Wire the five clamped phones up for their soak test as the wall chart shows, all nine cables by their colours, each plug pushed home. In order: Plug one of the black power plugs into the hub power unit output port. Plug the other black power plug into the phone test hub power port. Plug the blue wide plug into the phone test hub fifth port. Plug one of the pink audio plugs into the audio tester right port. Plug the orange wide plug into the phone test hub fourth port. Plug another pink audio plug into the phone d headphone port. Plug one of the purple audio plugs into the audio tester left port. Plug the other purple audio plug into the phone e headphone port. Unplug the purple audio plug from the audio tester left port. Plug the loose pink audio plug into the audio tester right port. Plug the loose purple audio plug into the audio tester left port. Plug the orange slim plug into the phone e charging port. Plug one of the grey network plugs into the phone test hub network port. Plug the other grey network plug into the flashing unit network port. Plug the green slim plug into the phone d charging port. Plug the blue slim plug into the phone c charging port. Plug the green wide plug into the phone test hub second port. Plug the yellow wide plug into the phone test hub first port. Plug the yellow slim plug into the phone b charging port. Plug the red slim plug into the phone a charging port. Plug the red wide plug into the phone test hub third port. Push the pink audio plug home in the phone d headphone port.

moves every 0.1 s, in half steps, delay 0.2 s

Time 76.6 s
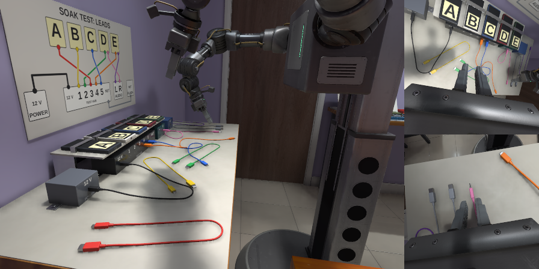C516 R509566530550587497494500400018e516468560 L474506418466588534515469594016e513439336

R519528497
R527540499
R525538498501500498500
R521534498
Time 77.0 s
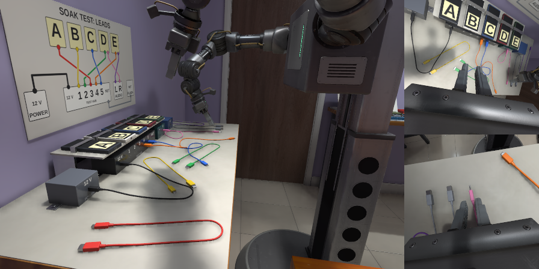C516 R512571530550587497494500400018e517472562 L474506418466588534515469594016e513439336

R514526498500500500500
R512518499
R509512500
R506508501
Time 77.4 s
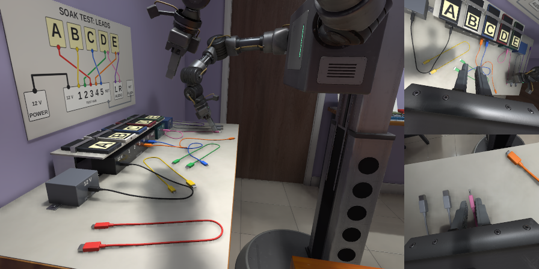C516 R515576530551586497494500400018e517476562 L474506418466588534515469594016e513439336

hold
R500500500
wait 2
R500500500500500500482
hold
